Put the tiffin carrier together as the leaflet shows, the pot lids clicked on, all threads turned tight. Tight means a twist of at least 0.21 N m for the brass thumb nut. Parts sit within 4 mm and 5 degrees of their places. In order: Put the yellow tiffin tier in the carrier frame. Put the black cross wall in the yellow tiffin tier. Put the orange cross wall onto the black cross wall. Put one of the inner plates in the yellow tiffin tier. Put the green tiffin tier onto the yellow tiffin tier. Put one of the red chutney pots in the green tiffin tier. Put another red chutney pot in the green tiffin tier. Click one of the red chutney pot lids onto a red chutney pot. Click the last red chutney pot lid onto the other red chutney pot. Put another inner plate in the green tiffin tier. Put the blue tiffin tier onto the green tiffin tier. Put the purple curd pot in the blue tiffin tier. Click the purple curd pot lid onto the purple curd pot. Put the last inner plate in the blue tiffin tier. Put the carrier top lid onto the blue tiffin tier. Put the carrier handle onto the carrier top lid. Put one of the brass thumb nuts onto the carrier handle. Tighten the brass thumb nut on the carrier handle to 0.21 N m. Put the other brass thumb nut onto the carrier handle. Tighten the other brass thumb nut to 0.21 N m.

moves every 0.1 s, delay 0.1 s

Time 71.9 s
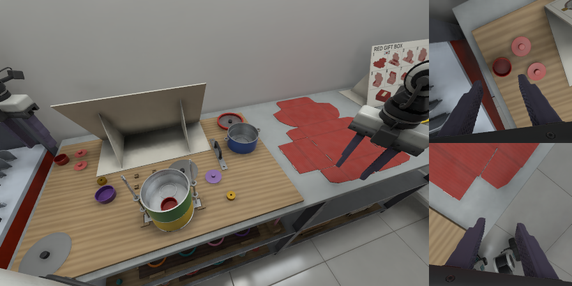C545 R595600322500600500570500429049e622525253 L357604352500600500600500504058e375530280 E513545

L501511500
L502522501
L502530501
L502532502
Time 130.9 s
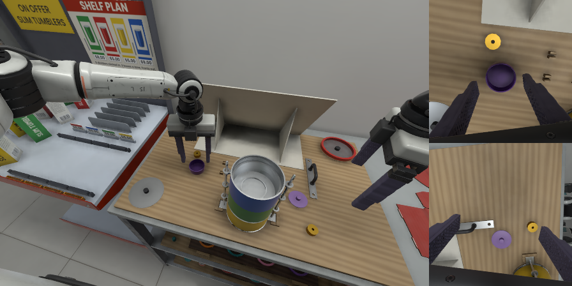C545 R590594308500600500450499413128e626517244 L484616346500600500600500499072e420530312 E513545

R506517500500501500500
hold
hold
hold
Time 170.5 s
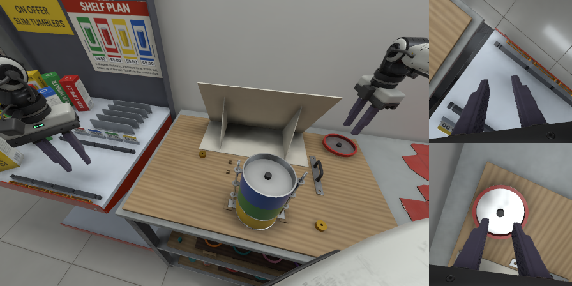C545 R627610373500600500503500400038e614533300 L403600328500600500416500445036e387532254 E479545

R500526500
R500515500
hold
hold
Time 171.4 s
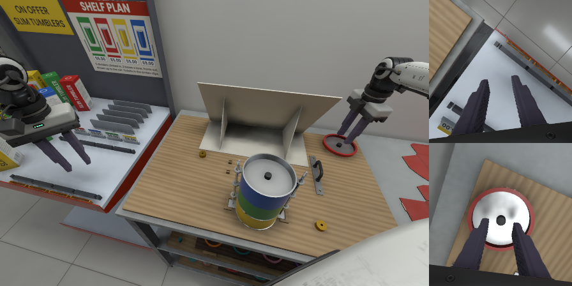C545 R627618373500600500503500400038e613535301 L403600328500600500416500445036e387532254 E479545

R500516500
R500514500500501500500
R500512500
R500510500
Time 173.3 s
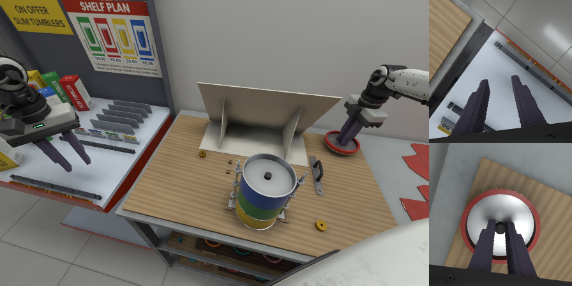C545 R627621373500600500502500400017e613537301 L403600328500600500416500445036e387532254 E479545

R500449500e503480496
R500446500
R499446499
R498446499
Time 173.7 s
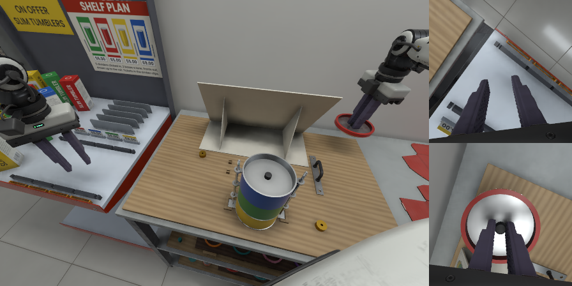C545 R627598373500600500502500400017e614529299 L403600328500600500416500445036e387532254 E479545

R496446498
R493447495
R487449491
R480452487
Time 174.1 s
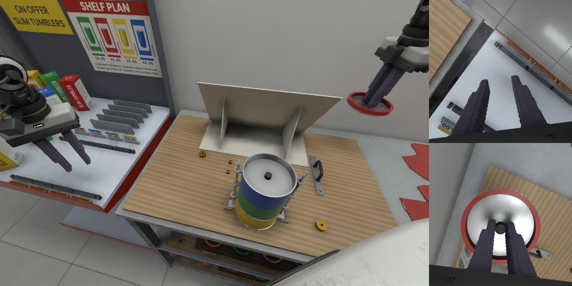C545 R624572371500600500502500400017e614520298 L403600328500600500416500445036e387532254 E479545

R473459482
R467467477e510492486
R462476473
R458484471
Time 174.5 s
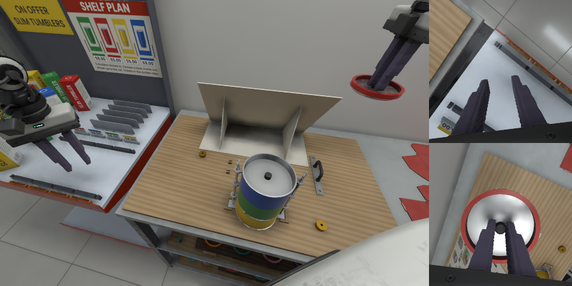C545 R612558363501600501502501400017e617518294 L403600328500600500416500445036e387532254 E479545

R456492470
R454497469
R454500469
R454502469
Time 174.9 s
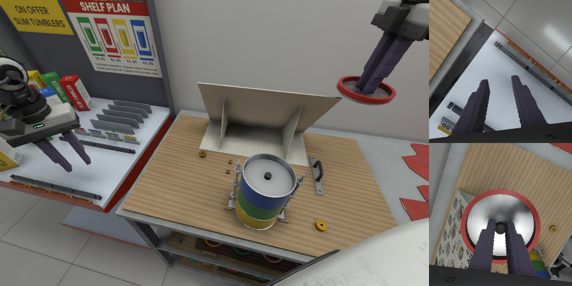C545 R593554350501600501502501400017e621520289 L403600328500600500416500445036e387532254 E479545

R454503469e501497497
R454503469
R453502469
R453502469
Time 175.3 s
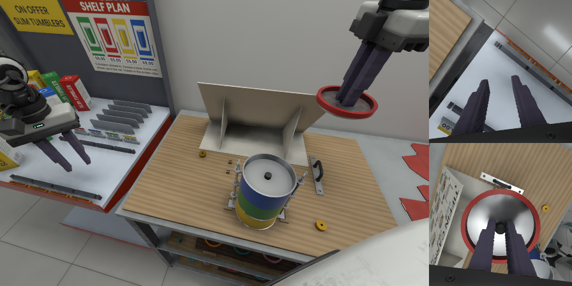C545 R574555337501600501502501400017e621519288 L403600328500600500416500445036e387532254 E479545

R453502469
R453502469
R453503469e485481510
R453505469e483479510
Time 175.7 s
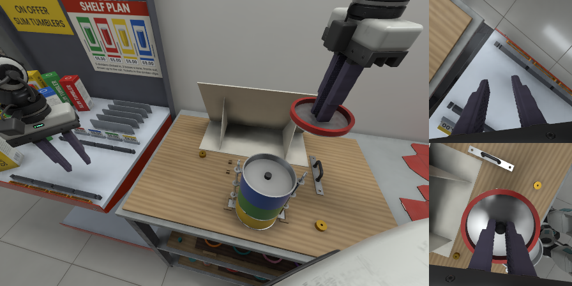C545 R551556322501600501502501400017e616512292 L403600328500600500416500445036e387532254 E479545

R455512470e481482512
R459522472e481487513
R468535478
R478542485
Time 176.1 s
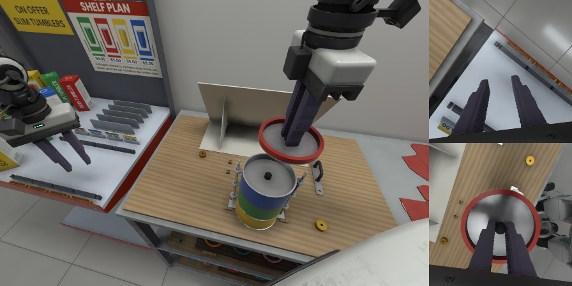C545 R536562312501600501502501400017e609507296 L403600328500600500416500445036e387532254 E479545

R488538492
R495528497
R498515499
hold
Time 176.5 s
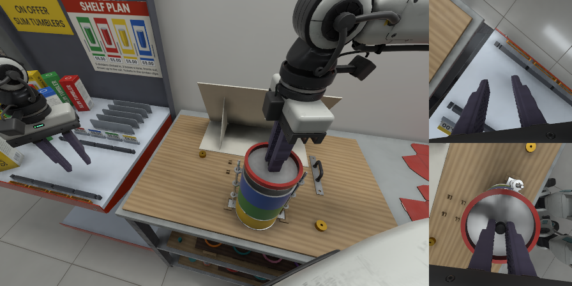C545 R532577309500600500502500400017e606509300 L403600328500600500416500445036e387532254 E479545

hold
R500500499
R500503499
R499506499
R499507499
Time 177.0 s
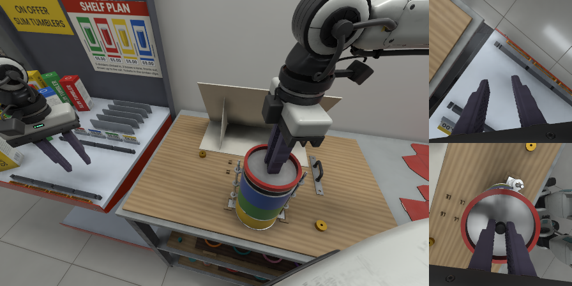C545 R532578309500600500502500400017e607510301 L403600328500600500416500445036e387532254 E479545

R500507499
R500506500
R500506500
hold
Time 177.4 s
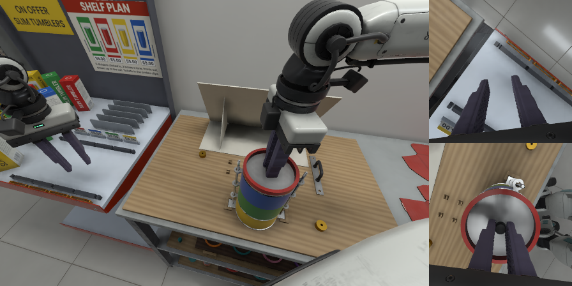C545 R532581309500600500502500400017e606511301 L403600328500600500416500445036e387532254 E479545

hold
hold
R500501500500499500521
hold
hold
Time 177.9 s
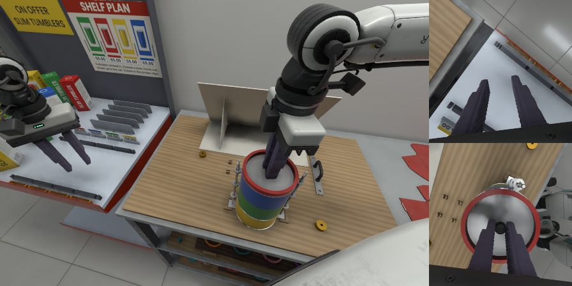C545 R532582309500600500503500400017e606511302 L403600328500600500416500445036e387532254 E479545

hold
hold
hold
R500494501e499494498
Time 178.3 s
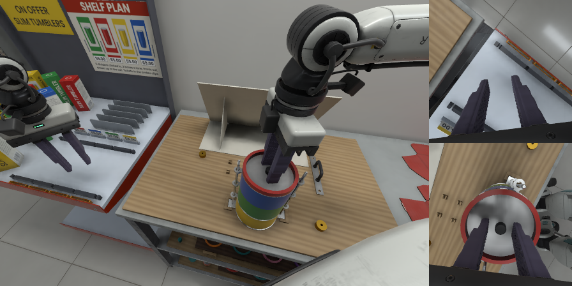C545 R532582309500600500503500400038e606512302 L403600328500600500416500445036e387532254 E479545

R500484503500497500500
R497480512500490500500
R492481528500479500500
R490485537500471499500
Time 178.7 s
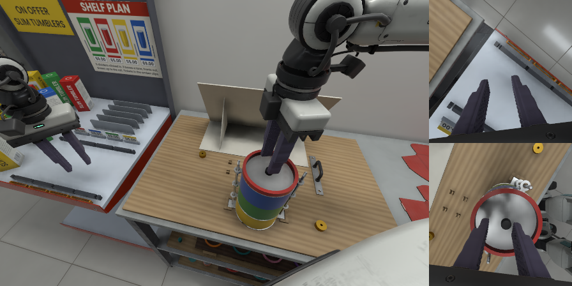C545 R531576313500600500514500401038e606509301 L403600328500600500416500445036e387532255 E479545

R490487537500468500500
R491488533500468500500e485497509
R492489531501468500500e485496508
R492489530501467500500e485498508
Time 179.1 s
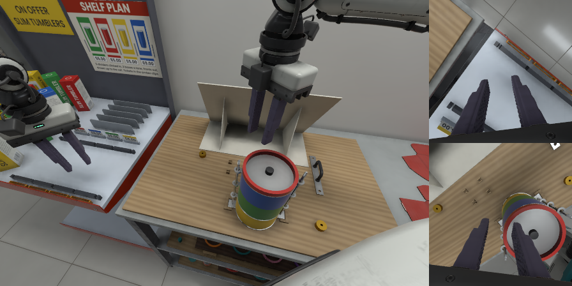C545 R527570328500600499558499418038e599508306 L403600328500600500416500445036e387532254 E479545

R492490529501467500500e484499509
R492490529500467500500e484499509
R492489529500467500500
R492489530501467500500
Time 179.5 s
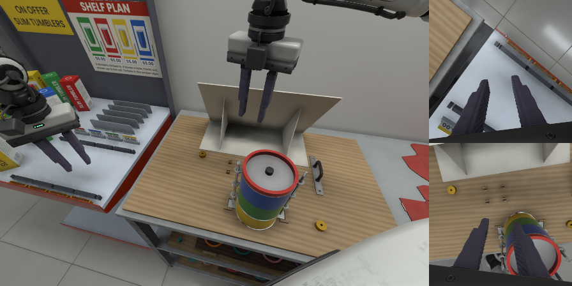C545 R523565341500600499590499456038e592508310 L403600328500600500416500445036e387532254 E479545

R492489531501467500500
R491488533501467500500
R490487537501468500500
R490489535501473500500
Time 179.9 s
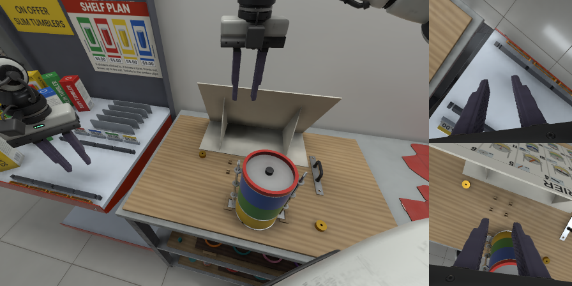C545 R519560355500600500600500503038e582508314 L403600328500600500416500445036e387532254 E479545

R493495527501481500500
R496498516501489500500
R498500507
R500500502
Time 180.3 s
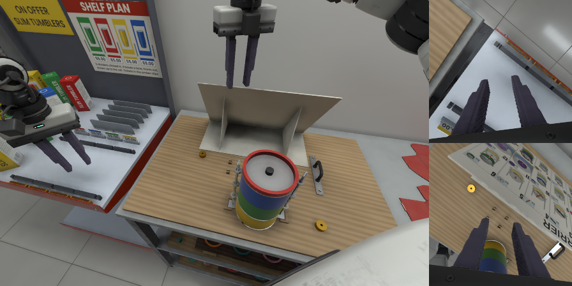C545 R517558365500600499596500528038e572508317 L403600328500600500416500445036e387532254 E479545

hold
hold
B500500497
B500500487
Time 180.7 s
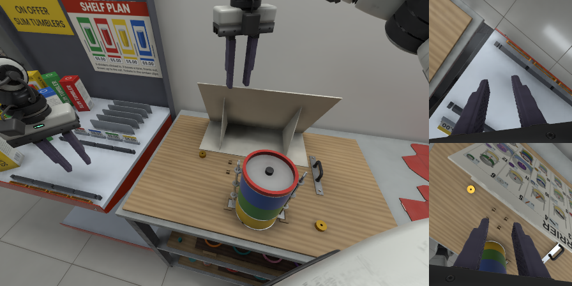C545 R517558365500600500596500528038e572508317 L403600328500600500416500445036e387532254 E479545

B500500472
R502500500 L502500501 B500500458
B500500446
B500500437
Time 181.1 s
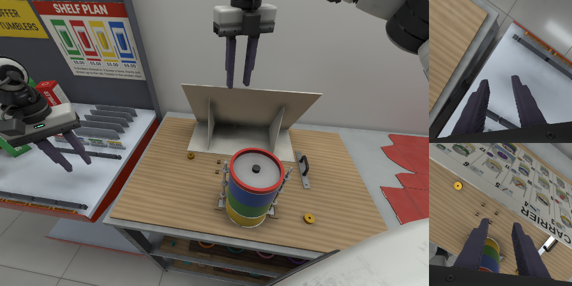C545 R517558365500600500596500528038e572508317 L403600328500600500416500445036e387532255 E479545

R501500500 B500500431
L501499501 B500500428
B500500428
B500500431
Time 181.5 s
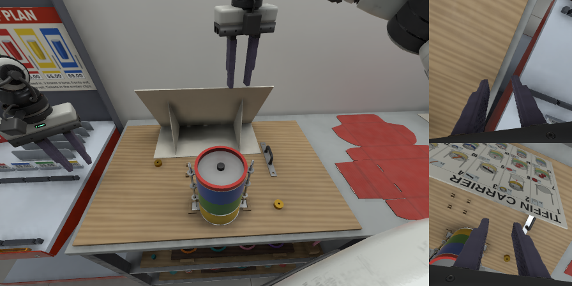C545 R517558365500600500596500528038e572508317 L403600328500600500416500445036e388532255 E479545

B500500438
L499500499 B500500447
B500500458
R499500500 B500500472
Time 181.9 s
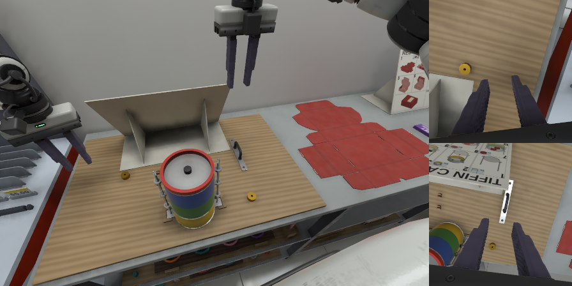C545 R517558365500600500596500528038e570508318 L403600328500600500416500445036e387532253 E479545

R498500500 B500500487
L498501499
hold
hold
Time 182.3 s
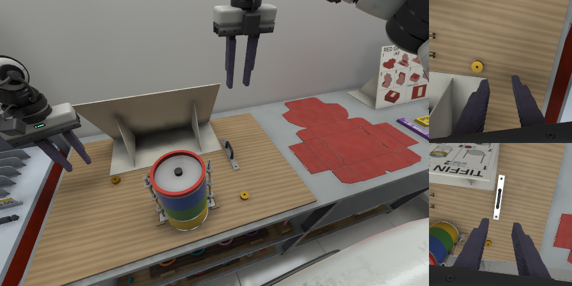C545 R517558365500600500596500528038e572508317 L403600328500600500416500445036e387532255 E479545

R500500500
hold
hold
R500510500500500500497
R499522500500500500497
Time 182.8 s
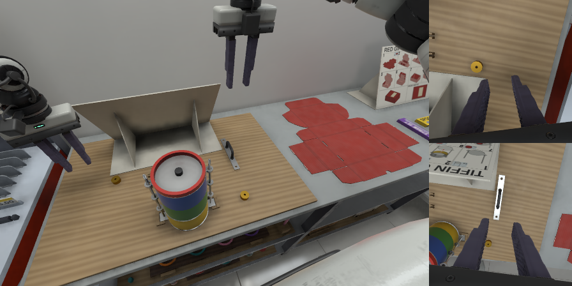C545 R517558365500600500596500528038e572508317 L403600328500600500416500445036e387532254 E479545

R499535501
R499544501
R498548500
R498548500
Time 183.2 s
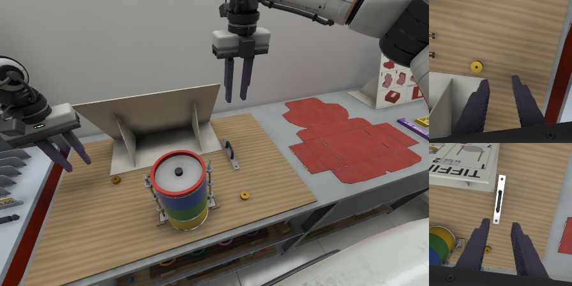C545 R516572365500600500596500528035e574514319 L403600328500600500416500445036e387533254 E479545

R498549500
R498549500500499500500e502519503
R499548501e499516503
R499545500
